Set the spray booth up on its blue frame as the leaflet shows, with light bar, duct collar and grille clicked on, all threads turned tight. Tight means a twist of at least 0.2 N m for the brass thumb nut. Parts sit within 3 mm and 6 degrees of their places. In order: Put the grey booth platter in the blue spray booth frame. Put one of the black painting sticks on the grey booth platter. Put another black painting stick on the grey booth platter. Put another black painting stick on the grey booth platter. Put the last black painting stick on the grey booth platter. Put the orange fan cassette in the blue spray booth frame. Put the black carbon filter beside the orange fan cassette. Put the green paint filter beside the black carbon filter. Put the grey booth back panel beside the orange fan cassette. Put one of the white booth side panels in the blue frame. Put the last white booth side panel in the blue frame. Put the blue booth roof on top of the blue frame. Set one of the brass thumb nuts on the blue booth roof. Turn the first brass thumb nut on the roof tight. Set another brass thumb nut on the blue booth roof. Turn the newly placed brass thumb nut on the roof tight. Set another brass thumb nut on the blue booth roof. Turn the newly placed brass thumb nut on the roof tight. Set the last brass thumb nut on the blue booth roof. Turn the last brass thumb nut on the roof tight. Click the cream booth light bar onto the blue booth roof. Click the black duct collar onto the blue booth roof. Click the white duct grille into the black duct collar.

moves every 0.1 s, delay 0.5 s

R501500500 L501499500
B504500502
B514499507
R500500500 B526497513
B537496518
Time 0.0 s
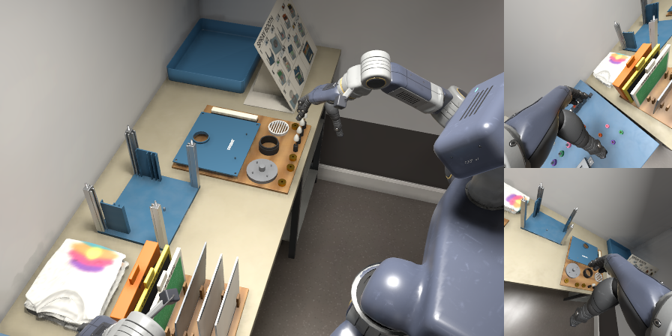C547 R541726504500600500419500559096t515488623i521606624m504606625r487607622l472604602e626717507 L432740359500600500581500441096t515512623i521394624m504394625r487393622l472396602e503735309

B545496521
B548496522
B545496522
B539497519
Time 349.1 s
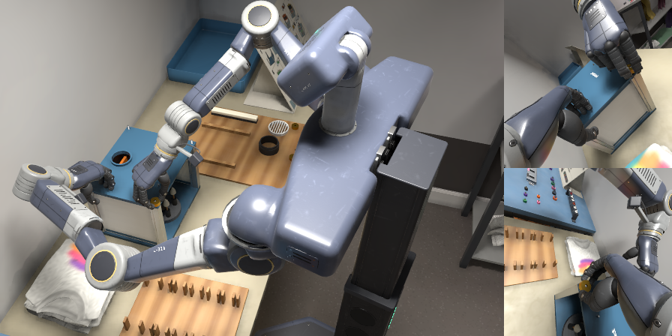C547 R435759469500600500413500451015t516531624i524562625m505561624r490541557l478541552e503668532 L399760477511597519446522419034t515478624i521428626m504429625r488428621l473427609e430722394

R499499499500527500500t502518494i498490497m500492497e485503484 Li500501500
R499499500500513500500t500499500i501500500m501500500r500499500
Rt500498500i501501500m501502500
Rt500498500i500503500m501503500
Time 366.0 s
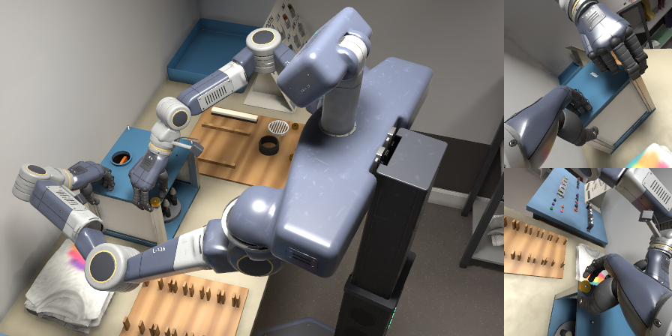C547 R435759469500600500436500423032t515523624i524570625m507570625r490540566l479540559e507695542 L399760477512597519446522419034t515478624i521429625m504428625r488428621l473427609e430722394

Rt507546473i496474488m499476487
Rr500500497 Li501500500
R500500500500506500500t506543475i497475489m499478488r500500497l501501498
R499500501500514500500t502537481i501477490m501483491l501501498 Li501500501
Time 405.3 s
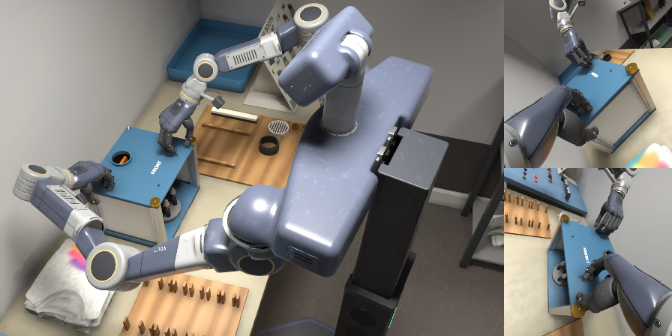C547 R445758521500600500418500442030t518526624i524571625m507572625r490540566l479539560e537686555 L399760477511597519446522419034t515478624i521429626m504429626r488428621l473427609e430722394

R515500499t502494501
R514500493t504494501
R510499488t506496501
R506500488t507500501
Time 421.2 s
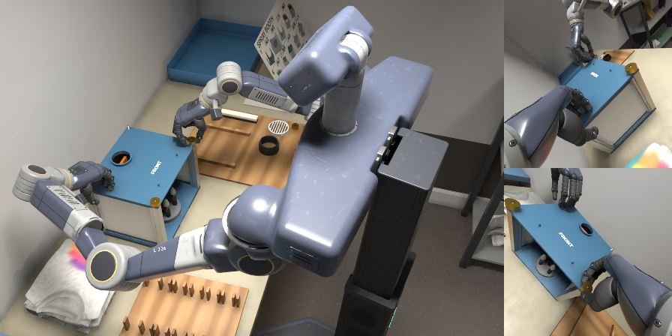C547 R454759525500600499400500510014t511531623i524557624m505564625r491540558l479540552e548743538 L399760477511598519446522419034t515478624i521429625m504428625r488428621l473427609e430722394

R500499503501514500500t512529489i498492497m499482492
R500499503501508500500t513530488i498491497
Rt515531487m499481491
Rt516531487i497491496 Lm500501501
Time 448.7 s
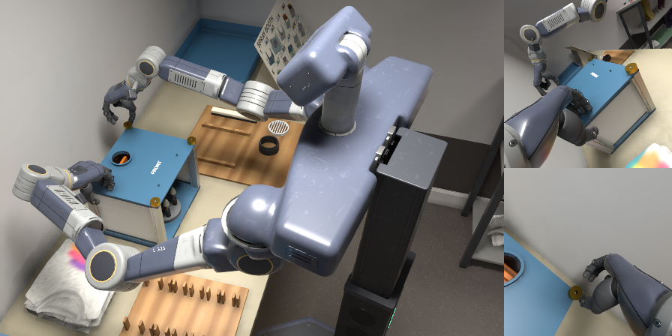C547 R403758547500600500402500518034t512523624i524572625m506572626r490540566l479539560e502727528 L400760477511597519446522419034t515478624i521429625m504429625r488428621l473427609e430722394

R482499499t503507499
R484499508t501509499 Lm501500501
R491499515t498509499
R499499519t495507499 Li500501500
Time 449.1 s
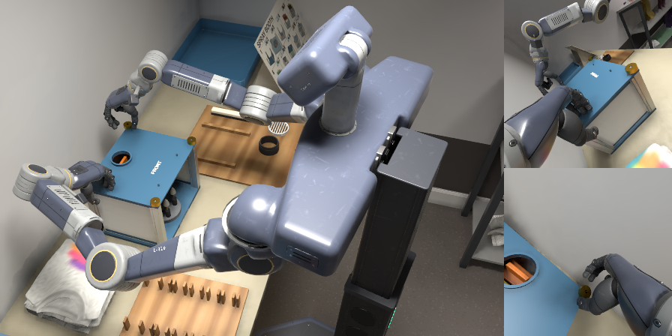C547 R402758541500600500402500518040t515516625i524572625m506572626r490540566l479539560e502729527 L400760477511598519446522419034t515478624i521428625m504429625r488428621l473427609e430722394

R509500518t494503499
R517501512t494499500 Lm500502501
R519501502t496496501
R518501493t497492501
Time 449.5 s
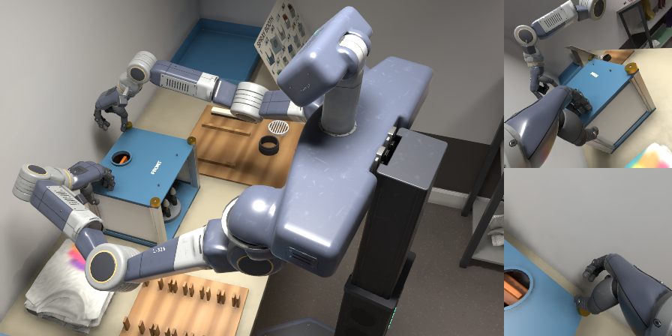C547 R396758542500600499402500518034t521523624i524572625m506572626r490540566l479539560e496723524 L399760477511597519446522419035t515478624i521428625m504427625r488428621l473427609e430722394

R510501485t499490502 Lm499501501
R502501480t502490502
R498500484t505493501
R498500491t508498501
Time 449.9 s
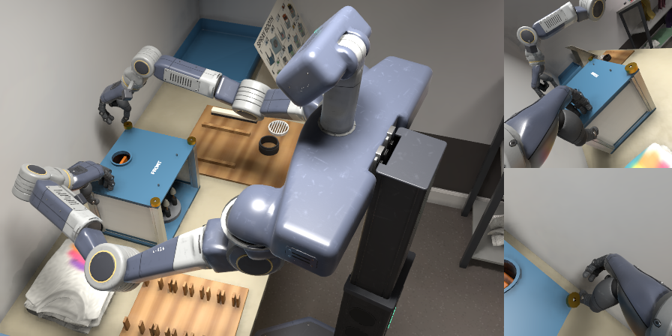C547 R401758547500600500402500518026t513531623i524572625m506572626r490540566l479539560e500726527 L399760477511597519446522419034t515478624i521429625m505428625r488428621l473427609e430722394

Rt506502500 Lm500500502
Rt504503500
R500500500t501504500
R494500498
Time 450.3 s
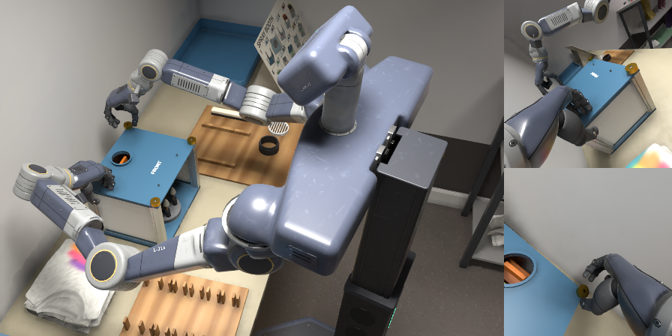C547 R403758542500600500402500518040t511517625i524572625m506572626r490540566l479539560e503730527 L400760477511598519446522419033t515478624i521429625m504429625r488428621l473427609e430722394

R486500495t499504499
R482500499t499507499 Lm500500501
R484500508t497507499
R492500515t496506499 Lm500500501
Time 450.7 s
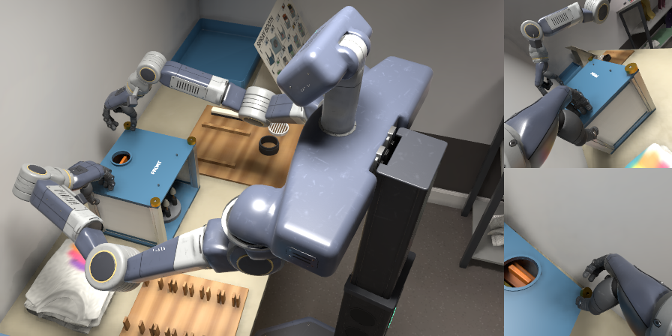C547 R403758541500600500402500518038t517518625i524572625m506572626r490540566l479539560e502730526 L400760477511597519446522419034t515478624i521429625m504429625r488428621l473427609e430722394

R501500519t495503499
R510500517
R517501511t496498500
R518501501t498496501 Lm500501501
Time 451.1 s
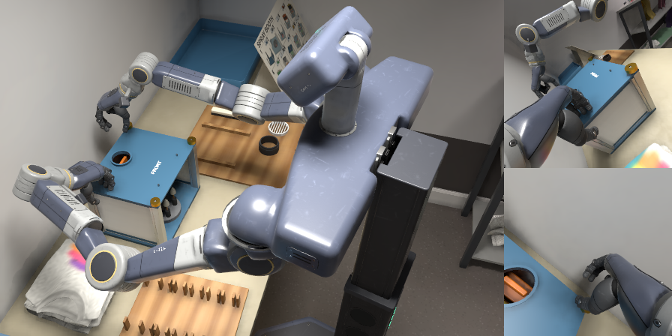C547 R396758541500600499402500518035t519522624i524572625m506572626r490540566l479539560e497724524 L399760477511597519446522419034t515478624i521429625m504428625r488428621l473427609e430722394

R517501492t499493501
R509500485t502493501
R501500481t504494501 Li500499500
R491500482t506497501 Li500498501
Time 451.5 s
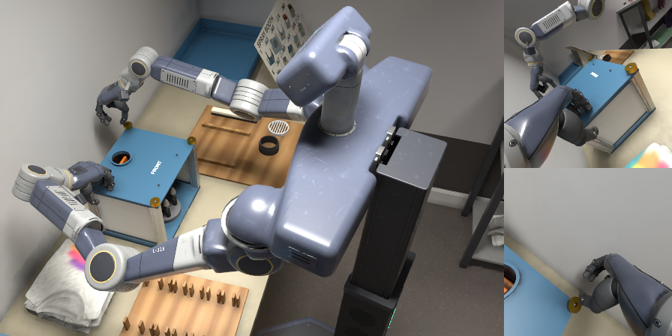C547 R399758547500600500402500518028t513529623i524572625m506572626r490540566l479539560e498724526 L399760477511597519446522419034t515478624i521429625m504428625r488428621l473427609e430722394

R484499488t506502501
R482499497t506506500
R482499507t504510500
R489499515t500511499 Lm500501501
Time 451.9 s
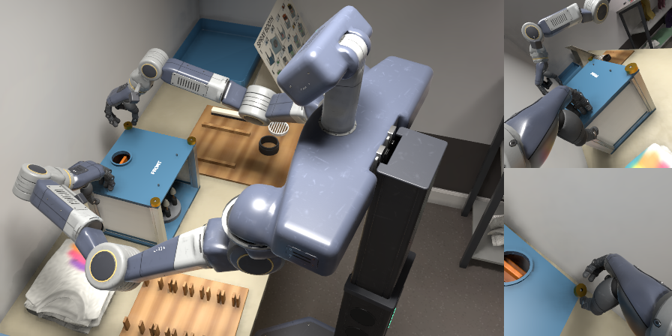C547 R404758543500600500402500518038t510518624i524572625m506572626r490540566l479539560e502730526 L400760477511598519446522419033t515478624i521430625m504429625r488428621l473427609e430722394

R499499520t497510499 Li500499500
R509499518t494506499
R517500512t493501499e512507511
R519501503t493496500 Lm500502501
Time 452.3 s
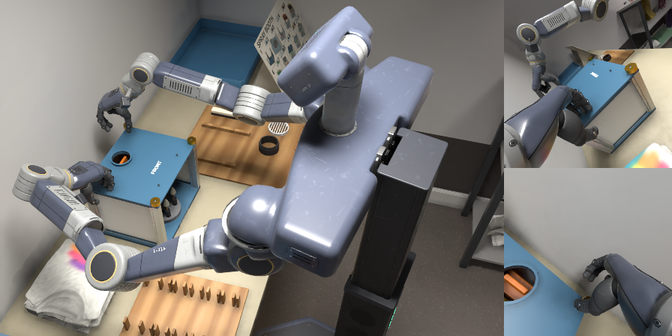C547 R397759541500600499402501518041t520516625i524572625m506572626r490540566l479539560e497725523 L399760477511597519446522419035t515478624i521428626m504428626r488428621l473427609e430722394

R518501493t495491501 Lm500502501
R511502485t498487502 Li500500499m500502501
R502501480t502486503
R493500482t506490502
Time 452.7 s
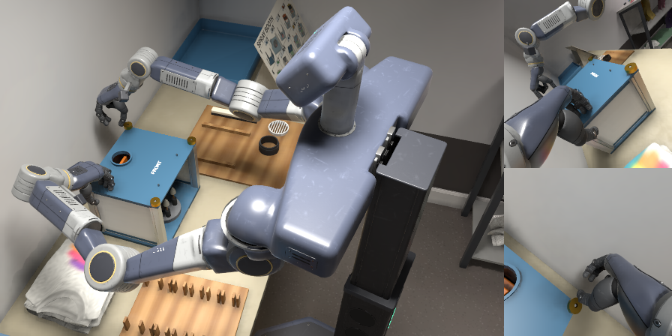C547 R399758547500600500402500518024t518532623i524572625m506572626r490540566l479539560e498724526 L399760477512597519446522419035t515478624i521428626m504428625r488428621l473427609e430722394

R487500487t508497501 Lm500499501
R485500494t508502500 Li500500501m500499502
R485499500t506507500
R487498507t503510500 Lm500500502
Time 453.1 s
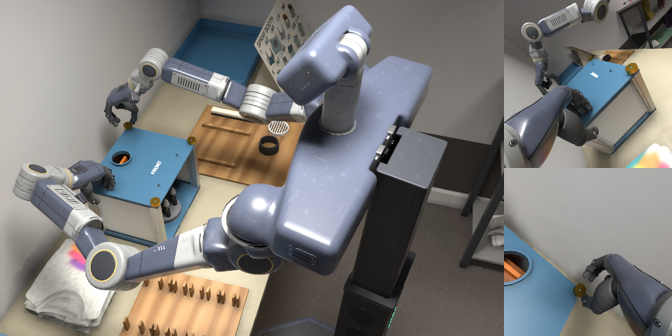C547 R404758543500600500402500518036t508520624i524572625m506572626r490540566l479539560e503729527 L400760477511598519446522419033t515478624i521428625m504430625r488428621l473427609e430722394

R491499511t499511499 Li500501500
R497499514t496510499
R502499515t494507499 Lm500501501
R508500514t492503500
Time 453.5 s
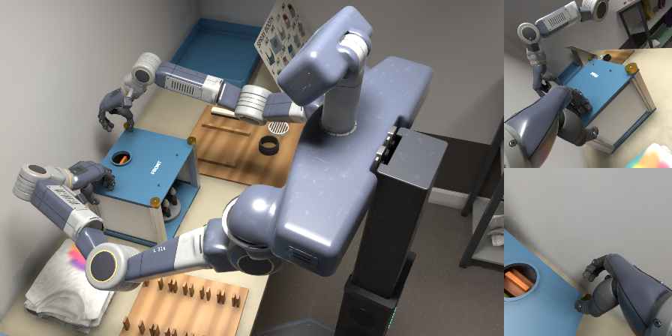C547 R398759540500600499402501518045t518512625i524572625m506572626r490540566l479539560e498726524 L399760477511598519446522419035t515478624i521428626m504428625r488428621l473427609e430722394

R512501511t493499500
R515501505t494496500
R515501499t496493501 Lm500502501
R513501494t498490501
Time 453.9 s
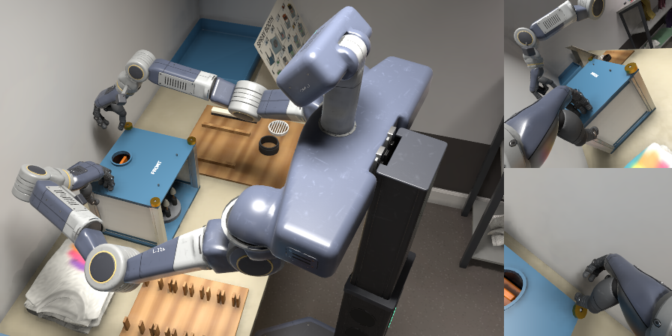C547 R396758544500600500402500518030t520526624i524572625m506572626r490540566l479539560e496722524 L399760477511597519446522419035t515478624i521428626m504428626r488428621l473427609e430722394

R509500489t501489502 Lm500501501
R503500486t503490502
R498500485t505494501
R497500489t505499500
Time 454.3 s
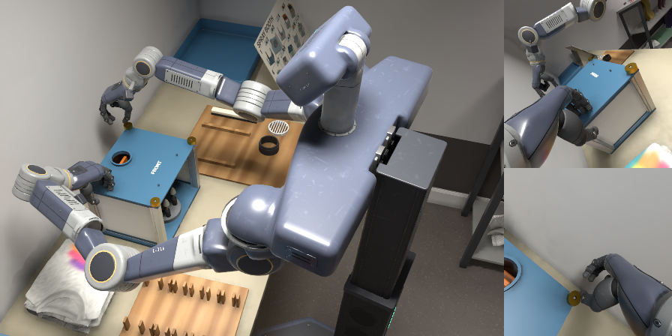C547 R401758547500600500402500518027t511530623i524572625m506572626r490540566l479539560e501726527 L399760477511597519446522419034t515478624i521429625m504429625r488428621l473427609e430722394

Rt505503500 Li500499500m500500501
Rt503504500
Rt502505500
R500499500t502506500
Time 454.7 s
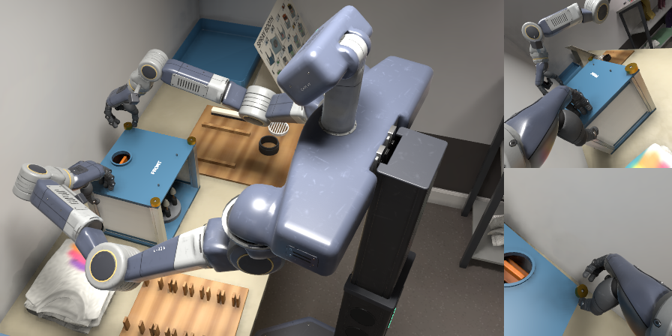C547 R403758542500600500402500518041t511516625i524572625m506572626r490540566l479539560e502730526 L400760477511598519446522419033t515478624i521429625m504429625r488428621l473427609e430722394

R495499498t501506499
R490499495t501507499 Lm500500501
R487499497t500509499
R486499501t499510499
R488499507t498510499
